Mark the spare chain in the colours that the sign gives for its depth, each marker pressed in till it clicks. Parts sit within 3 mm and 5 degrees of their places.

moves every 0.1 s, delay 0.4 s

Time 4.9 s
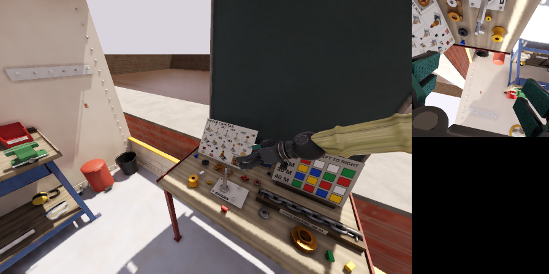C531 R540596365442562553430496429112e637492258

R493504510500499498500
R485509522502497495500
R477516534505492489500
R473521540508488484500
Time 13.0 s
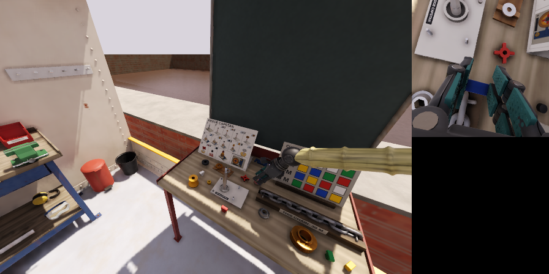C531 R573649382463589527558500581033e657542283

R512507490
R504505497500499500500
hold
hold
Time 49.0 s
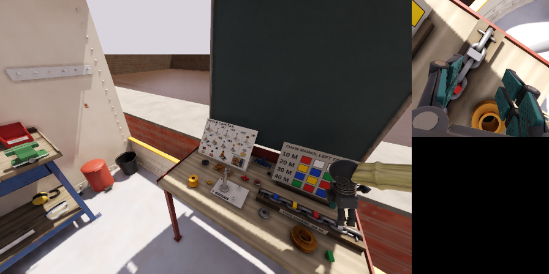C531 R633641329533594492474500403072e664523245

R492497500
R497500500
R499501500500500500500
hold
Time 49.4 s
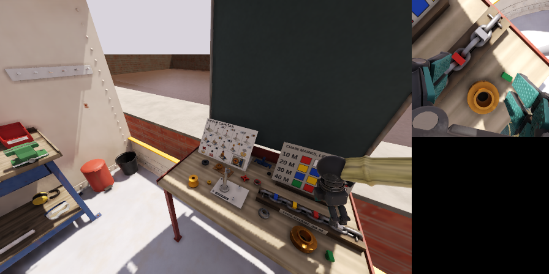C531 R620635329535594496489500401090e660517249

hold
hold
hold
hold
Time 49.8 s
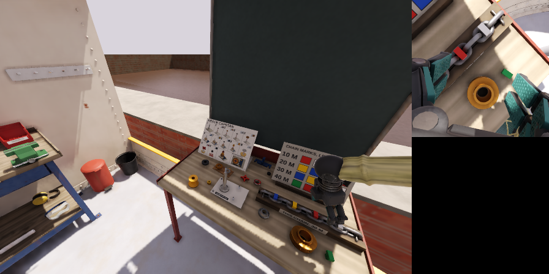C531 R617634329534594497493500400090e660517250

hold
hold
hold
hold
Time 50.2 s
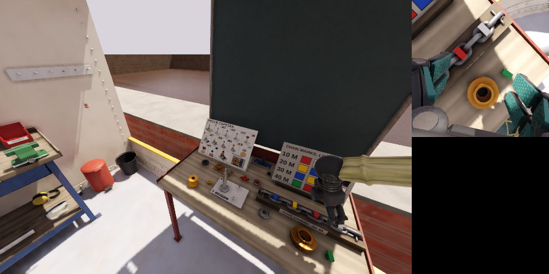C531 R617634329534594498493500400090e660517250

hold
hold
hold
hold
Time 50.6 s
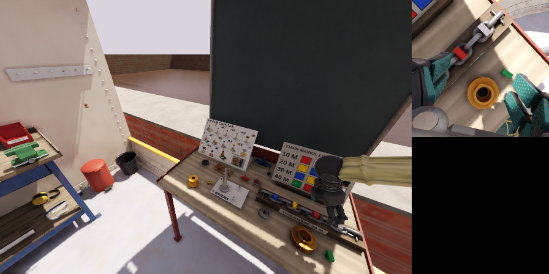C531 R617634329534594498493500400090e660517250

done
